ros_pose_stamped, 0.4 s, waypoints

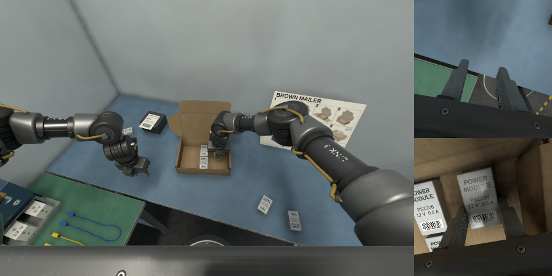R 586 -58 28, 22 -1 -98, -5 -100 0, 41. L 419 284 123, 3 0 -100, -14 -99 0, 40. Base. Head 0 52. Camera 125 0 751, 62 0 -79, 0 -100 0
right_pose: {position: {x: 0.5861, y: -0.0577, z: 0.0279}, orientation: {x: 0.994, y: -0.022, z: 0.110, w: 0.004}}
right_gripper: {position: 0.0414}
left_pose: {position: {x: 0.4191, y: 0.2837, z: 0.1235}, orientation: {x: -0.998, y: 0.068, z: -0.016, w: 0.001}}
left_gripper: {position: 0.0402}
base: {forward: 0.0000, left: 0.0000, turn_left: 0.000}
head: {pan: 0.001, tilt: 0.907}

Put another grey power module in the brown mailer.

right_pose: {position: {x: 0.5872, y: -0.0576, z: 0.0217}, orientation: {x: 0.994, y: -0.022, z: 0.111, w: 0.003}}
right_gripper: {position: 0.0356}
left_pose: {position: {x: 0.4193, y: 0.2836, z: 0.1233}, orientation: {x: -0.998, y: 0.068, z: -0.015, w: 0.001}}
